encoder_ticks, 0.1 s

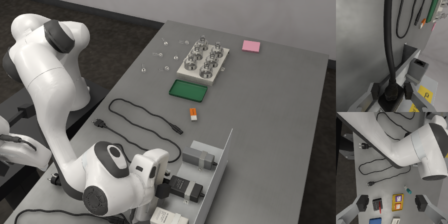R joints 18 -15 5 122 14 59 92, 531 -121 1190, 15 27 -95, 95 24 22, 80. L joints 54 52 -34 74 -22 79 39, 716 135 940, 11 77 -63, -13 64 76, 40. Camera 1051 -301 1804, -40 56 -72, 82 57 -2
2254,1879,2106,3432,2212,2724,3091,80,2659,2641,1656,2892,1803,2944,2487,40

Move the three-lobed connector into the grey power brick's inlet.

2254,1879,2106,3432,2212,2724,3091,80,2659,2640,1656,2893,1803,2944,2488,0
